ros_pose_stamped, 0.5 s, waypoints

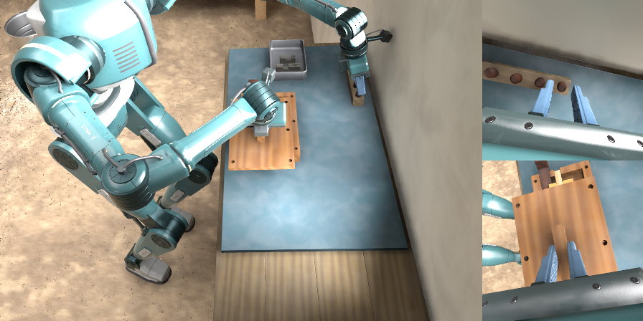R 452 -44 933, -17 47 -87, 94 33 -1, 17. L 648 236 875, 24 8 -97, 34 -94 1, 30. Base. Camera 714 -782 1756, -25 58 -77, 94 34 -5
right_pose: {position: {x: 0.4520, y: -0.0442, z: 0.9331}, orientation: {x: -0.558, y: -0.789, z: -0.146, w: 0.211}}
right_gripper: {position: 0.0174}
left_pose: {position: {x: 0.6477, y: 0.2357, z: 0.8746}, orientation: {x: -0.977, y: -0.171, z: -0.124, w: 0.017}}
left_gripper: {position: 0.0300}
base: {forward: 0.0000, left: 0.0000, turn_left: 0.000}

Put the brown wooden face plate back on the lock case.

right_pose: {position: {x: 0.4167, y: 0.0231, z: 0.9012}, orientation: {x: -0.559, y: -0.788, z: -0.145, w: 0.215}}
right_gripper: {position: 0.0066}
left_pose: {position: {x: 0.6476, y: 0.2358, z: 0.8748}, orientation: {x: -0.977, y: -0.170, z: -0.124, w: 0.017}}
base: {forward: 0.0000, left: -0.0001, turn_left: 0.000}
